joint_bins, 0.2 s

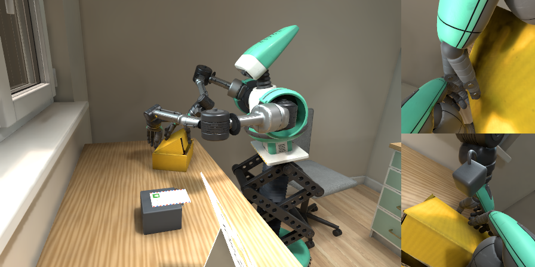R joints 125 23 -108 122 63 -87 114, 467 -2 105, 8 -1 -100, 97 -21 8, 95, tips 14 -7 124, 21 103 125, 4 104 124, -12 102 122, -28 98 106. L joints 101 27 -92 79 113 -56 -50, 569 -17 60, 8 -1 -100, 4 100 -1, 31, tips 16 -24 124, 21 -70 126, 4 -70 125, -12 -71 121, -27 -72 109. Torso joints 162. Base. Camera 467 1101 495, -9 -95 -31, -100 8 5

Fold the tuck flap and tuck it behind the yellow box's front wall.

128 128 128 128 128 128 128 217 129 127 128 127 129 128 128 129 128 128 128 128 128 128 128 128 128 128 128 128 128 128 79 128 128 128 128 128 128 128 128 128 128 128 128 128 128 128 128 128 128 128
